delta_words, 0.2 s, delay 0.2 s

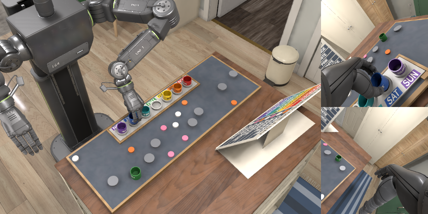R -411 795 532, 0 100 0, 67 0 -74, 81, tips 13 -10 103, 18 89 104, 3 90 105, -11 90 102, -24 88 86. L -141 1035 787, 0 100 0, -58 0 82, 31, tips 13 -16 104, 21 -60 106, 5 -60 105, -9 -36 47, -18 -35 42. Camera 1106, -2 78 63, 100 3 0

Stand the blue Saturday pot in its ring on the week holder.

R right 0 tipaway 0 L right 1 down 13 close 15t502481496i498510498m500509497r500500500l500500500
